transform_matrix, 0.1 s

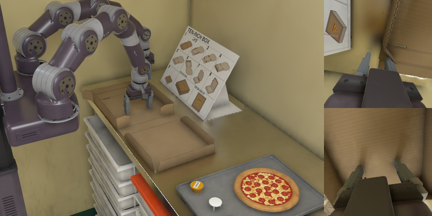R 443 67 907, 0 20 -98, 100 2 0, 94. L 571 282 934, 1 0 -100, -100 -4 -1, 43. Base. Camera -161 -1365 1788, 39 78 -49, 89 -45 0
right matrix: -0.018 1.000 -0.004 0.443 0.979 0.019 0.203 0.067 0.203 0.000 -0.979 0.907; gripper: 0.094
left matrix: 0.037 -0.999 0.008 0.571 -0.999 -0.037 -0.002 0.282 0.003 -0.008 -1.000 0.934; gripper: 0.043
base: 0.000 0.000 0.000

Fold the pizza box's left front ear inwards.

right matrix: -0.018 1.000 -0.006 0.442 0.978 0.019 0.206 0.068 0.206 -0.002 -0.979 0.897
left matrix: 0.036 -0.999 -0.001 0.562 -0.999 -0.036 -0.001 0.263 0.001 0.001 -1.000 0.931; gripper: 0.050
